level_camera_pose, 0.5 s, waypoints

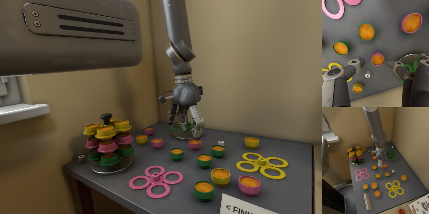R 88 240 659, 8 100 4, -35 -1 94, 57, tips 0 -41 176, 30 119 162, 0 39 178, -30 124 157. Camera 324, -2 22 98, 100 8 0
R522560415508600504465499594057t500500500i500500500m500500500r500500500

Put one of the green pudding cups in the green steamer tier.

R541563402507600499510501599057i500506495m500499500
